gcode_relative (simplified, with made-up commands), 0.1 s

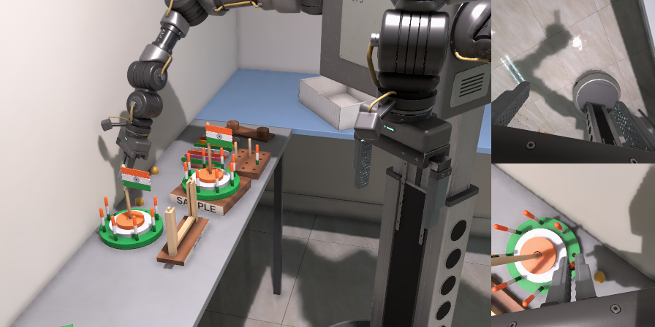R 525 -516 129, 40 -1 -92, -2 -100 0, 7. L 496 394 504, 0 0 -100, 0 -100 0, 110. Base. Camera 1019 827 908, -49 -73 -47, -83 56 -2

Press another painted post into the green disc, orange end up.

T1 G91 G1 X1.4 Y1.4 Z-5.0 A0.2 B0.3 C-0.4 S0.0
